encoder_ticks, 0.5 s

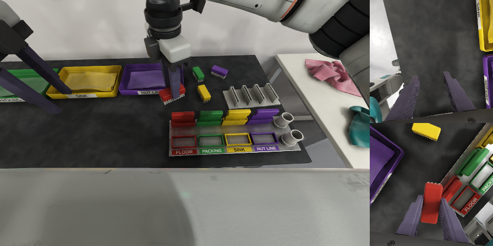R joints 98 5 -83 84 97 -98 -41, 430 40 166, 0 0 -100, -86 -51 0, 33. L joints 106 70 -78 121 109 -109 -35, 347 311 221, 0 0 -100, 100 1 0, 50. Torso joints 363. Base. Head 0 60. Camera 137 0 465, 50 0 -87, 0 -100 0
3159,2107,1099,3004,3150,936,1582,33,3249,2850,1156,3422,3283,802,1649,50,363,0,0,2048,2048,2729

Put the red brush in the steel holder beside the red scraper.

3160,2171,1116,3212,3184,937,1927,25,3250,2849,1156,3422,3284,801,1649,50,362,0,0,2048,2048,2729
